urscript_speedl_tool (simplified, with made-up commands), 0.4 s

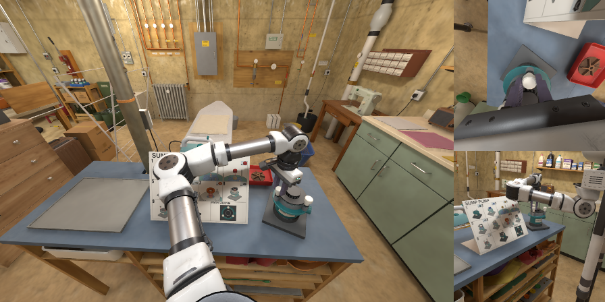R 202 456 394, 0 100 -1, -42 1 91, 27. Base. Camera 629, 0 57 82, 100 0 0

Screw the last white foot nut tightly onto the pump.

speedl(in_tool([0.000, 0.000, -0.004, 0.00, 0.00, -0.30]), a=5)
rq_move(159)
set_base([0.000, 0.000, 0.000])
